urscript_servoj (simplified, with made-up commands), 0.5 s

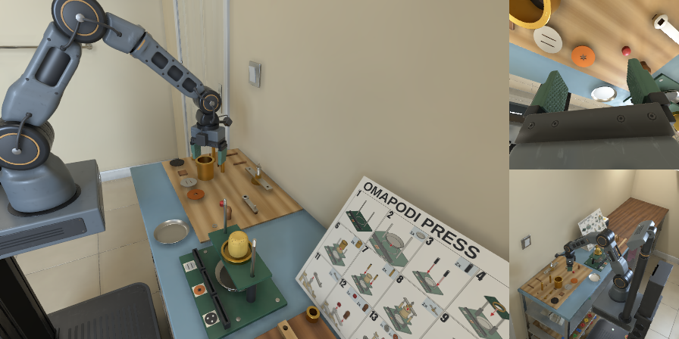R joints 1 28 104 0 48 -40, 512 -8 154, 0 0 -100, 64 -77 0, 84. Torso joints 539. Base. Camera 251 -761 557, 44 75 -49, 88 -48 5
servoj([0.0156, 0.4915, 1.8189, -0.0058, 0.8317, -0.7044])
rq_move(27)
set_torso([0.539])
set_base([0.000, 0.000, 0.0000])

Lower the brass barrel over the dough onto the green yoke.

servoj([-0.2138, 0.6513, 1.7001, 0.0006, 0.7845, -0.7012])
set_base([0.000, 0.000, 0.0004])
